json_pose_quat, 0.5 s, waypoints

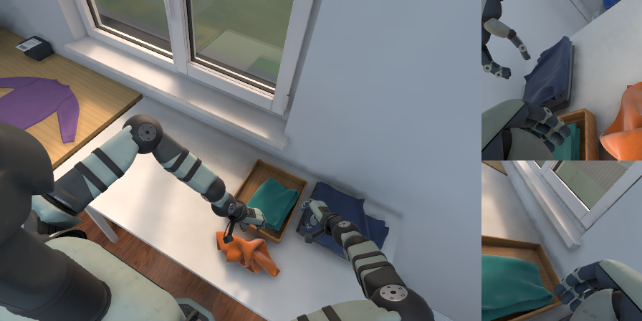R 566 -245 206, 5 23 -97, 82 55 17, 40, tips 12 13 104, 18 65 105, 3 65 105, -11 66 102. L 458 -104 152, 0 1 -100, -65 76 1, 35, tips 12 -16 105, 17 -63 105, 3 -63 105, -11 -63 102. Base. Camera 88 -207 1028, 55 25 -80, 50 -87 7
{"right": {"position": [0.566, -0.245, 0.206], "rotation": [0.034, -0.462, -0.879, -0.114], "gripper": 0.040, "thumb": [0.012, 0.013, 0.104], "index": [0.018, 0.065, 0.105], "middle": [0.003, 0.065, 0.105], "ring": [-0.011, 0.066, 0.102]}, "left": {"position": [0.458, -0.104, 0.152], "rotation": [0.002, -0.344, 0.939, 0.007], "gripper": 0.035, "thumb": [0.012, -0.016, 0.105], "index": [0.017, -0.063, 0.105], "middle": [0.003, -0.063, 0.105], "ring": [-0.011, -0.063, 0.102]}, "base": [0.000, 0.000, 0.000]}

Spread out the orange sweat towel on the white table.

{"right": {"position": [0.509, -0.285, 0.208], "rotation": [0.152, -0.603, -0.734, -0.272], "middle": [0.003, 0.066, 0.105]}, "left": {"position": [0.464, -0.105, 0.117], "rotation": [0.005, -0.418, 0.908, 0.006], "gripper": 0.034, "index": [0.018, -0.063, 0.105], "middle": [0.004, -0.062, 0.105]}}
